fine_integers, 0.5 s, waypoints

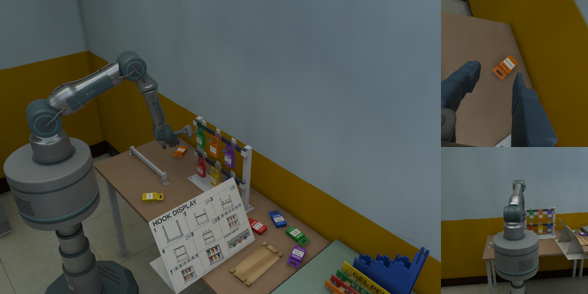R 624 -204 144, 71 24 -67, 55 -78 30, 62. Base. Camera -760 -1264 1240, 73 41 -55, 50 -87 1
62354,-20416,14407,26390,10347,12648,6166,0,0,0

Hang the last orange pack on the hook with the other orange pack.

72068,-18742,5951,29698,2250,11601,6165,1,-2,-1
